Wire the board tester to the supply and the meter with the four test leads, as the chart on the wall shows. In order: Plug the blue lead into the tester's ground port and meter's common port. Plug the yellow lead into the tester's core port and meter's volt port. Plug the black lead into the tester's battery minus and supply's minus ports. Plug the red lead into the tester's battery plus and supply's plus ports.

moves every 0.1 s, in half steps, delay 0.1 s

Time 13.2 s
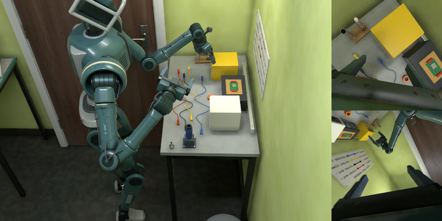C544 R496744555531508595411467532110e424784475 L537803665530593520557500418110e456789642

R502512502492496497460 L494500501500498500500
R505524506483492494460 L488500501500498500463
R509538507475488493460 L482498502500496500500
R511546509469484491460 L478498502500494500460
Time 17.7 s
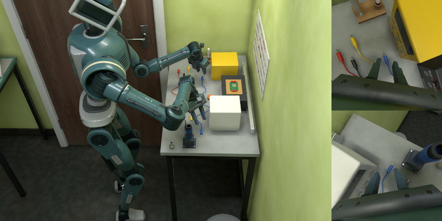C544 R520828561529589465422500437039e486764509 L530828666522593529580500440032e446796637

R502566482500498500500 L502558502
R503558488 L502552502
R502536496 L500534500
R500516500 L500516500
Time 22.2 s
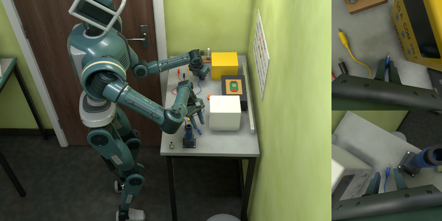C544 R517832558528590466424500436032e485765506 L531840666522593530580500441011e444797637

R502556498504496504500
R500546500
R498528500
R498512502
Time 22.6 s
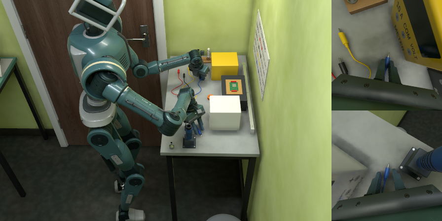C544 R518842557527591469425499434030e483768506 L531840666522593530580500441011e444797637

hold
hold
R500502500500500500470
hold
hold
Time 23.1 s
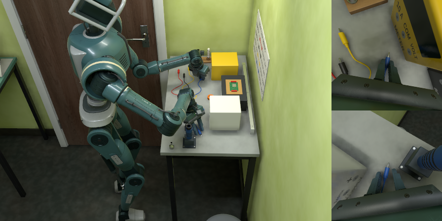C544 R517842558527591469425500434026e483768506 L531840666522593530580500441011e444797637

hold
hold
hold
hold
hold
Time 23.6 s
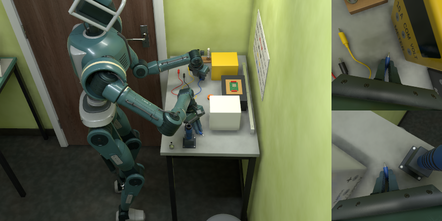C544 R517842558527591469425500434011e483768506 L531840666522593530580500441011e444797637

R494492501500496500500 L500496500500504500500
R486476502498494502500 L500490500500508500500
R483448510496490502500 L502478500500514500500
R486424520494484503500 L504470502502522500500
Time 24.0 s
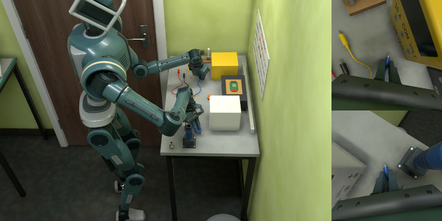C544 R516839558527591469427498432011e483768505 L531839666523593529578500437011e444797638

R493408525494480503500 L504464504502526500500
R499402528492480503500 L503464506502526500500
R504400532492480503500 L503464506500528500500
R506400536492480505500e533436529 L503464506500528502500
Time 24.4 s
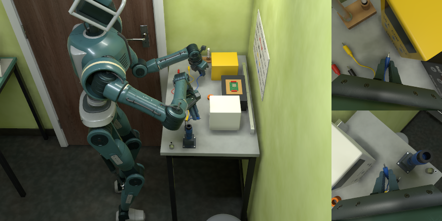C544 R514819564530590469438494422011e487760506 L531831667528592526565502424012e443798640

R508400535492480505500e538408532 L503464508502528500500
R510402537492480503500e534392536 L503464508502526500500
R517414540492480503500e525398546 L501464508502526500500
R523430548492480505500e517420546 L503464510502528500500
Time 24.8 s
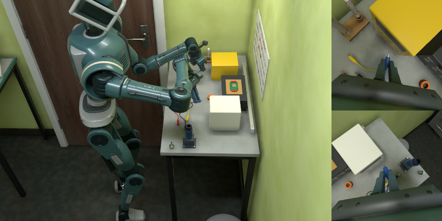C544 R516798571532589469450488414011e494742513 L532824668532592521548503413011e443798644

R533456559494480505500 L503468510500528502500e507496527
R539482564494482503500 L503470512500526502500
R543512566494480503500 L504474516502526500500
R543544564494480503500 L500486520502528500500
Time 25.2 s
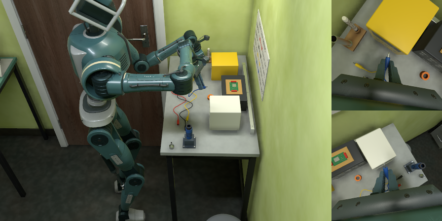C544 R524790584534589469463482409011e497730525 L532817670535592515530505405011e445797649

R543566558494480503500 L501492526500528500500
R538582552494480503500 L501502530500526500500
R533590547494478503500 L501510528502526500500
R531592543494478501500 L500516522502526500500
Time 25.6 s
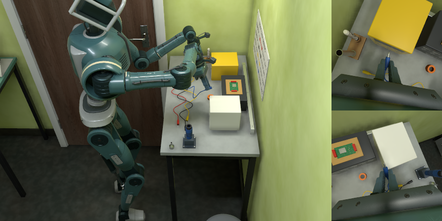C544 R533805596535589470478476405011e497736539 L533816676537592509510506401011e445796656

R526580535496482500500 L500520516500522500500
R519564526496486500500 L501518510500518500500
R512546515498490502500 L500514504502512500500
R505532506 L500508500502508500500
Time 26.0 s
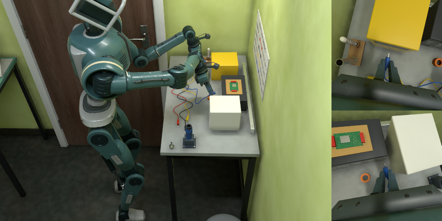C544 R538820603538588471490473404011e493745551 L533819679538593504494507400011e443796661

R502518502500498500500 L500504500
L500502500500502500500
hold
hold
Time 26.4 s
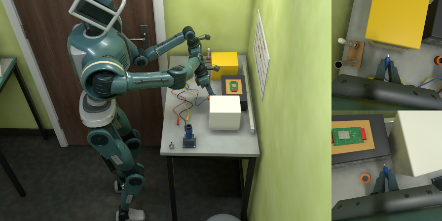C544 R538823603538588471491473404011e492748553 L533820679538592504491508401011e443796661

R500502498
hold
hold
hold
L504508500499500508500
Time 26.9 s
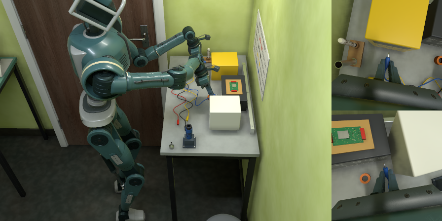C544 R538823603538588471491473404011e492748553 L533820679538592504491508401011e443796661

L506516499500498516500
L506518497500498518500
L504516498502500514500
L502510500501500510500
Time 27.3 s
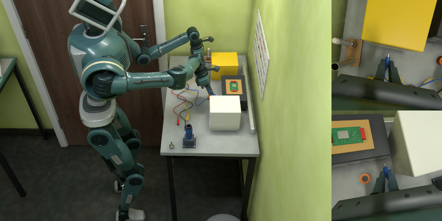C544 R538823603538588471491473404011e492748553 L534824679528596504492507401011e447794662

hold
hold
hold
hold
R488510503508498499500
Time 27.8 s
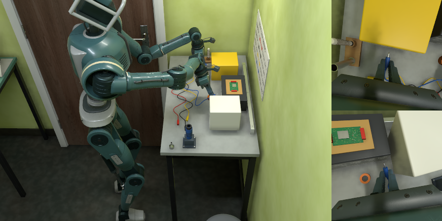C544 R538823603538588471491473404011e492748553 L534824679525597504492507401011e449792662

R479524506518498498500
R469536509526500497500e505526453
R463542512532500498500
R467536512528500499500
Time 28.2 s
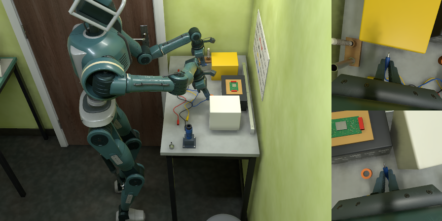C544 R533829604540590484491486401011e493751547 L534824679525597504491507401011e449793662

R477526507520500500500
R486514504510500499500
R494506503504500500500
hold
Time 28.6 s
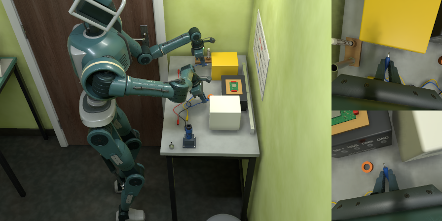C544 R529834606541591496491499400011e493755540 L534824679525597504491507401011e449793662

hold
hold
R498510500500500500509
R496520498
R494528499
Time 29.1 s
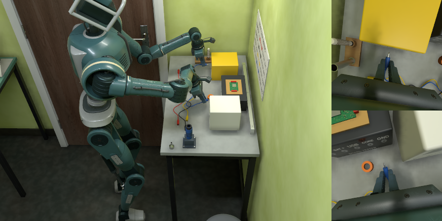C544 R529834606540591496491499400011e493755540 L534824679525597504491507401011e449793662

R494528501
R494524501
R496520500502500500511
R498512500
